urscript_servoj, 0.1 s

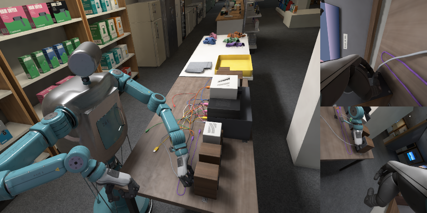R joints 101 92 -89 131 70 -61 12, 428 -376 230, 12 -25 -96, 89 46 -1, 17, tips 17 24 107, 17 69 108, 7 44 74. L joints 70 -1 -83 53 65 -30 -51, 609 -113 39, 58 -4 -81, 5 100 -1, 6, tips 19 -31 107, 19 -59 108, 7 -45 62. Torso joints 303. Base. Camera 741 -670 830, -34 78 -52, 94 33 -12
servoj([1.7671, 1.6012, -1.5538, 2.2890, 1.2207, -1.0633, 0.2094]) # right
rq_move(209) # right
set_thumb([0.017, 0.024, 0.107]) # right
set_index([0.017, 0.069, 0.108]) # right
set_middle([0.007, 0.044, 0.074]) # right
servoj([1.2264, -0.0212, -1.4452, 0.9234, 1.1259, -0.5170, -0.8859]) # left
rq_move(239) # left
set_thumb([0.019, -0.031, 0.107]) # left
set_index([0.019, -0.059, 0.108]) # left
set_middle([0.007, -0.045, 0.062]) # left
set_torso([0.303])
set_base([0.000, 0.000, 0.0000])

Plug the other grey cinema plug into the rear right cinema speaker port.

servoj([1.7674, 1.6013, -1.5535, 2.2904, 1.2200, -1.0640, 0.2108]) # right
set_index([0.017, 0.070, 0.107]) # right
servoj([1.2389, 0.0348, -1.4464, 1.0698, 1.0094, -0.5742, -0.7307]) # left
rq_move(218) # left
set_thumb([0.018, -0.026, 0.107]) # left
set_index([0.018, -0.065, 0.108]) # left
set_middle([0.007, -0.043, 0.069]) # left
set_base([0.000, 0.000, 0.0001])
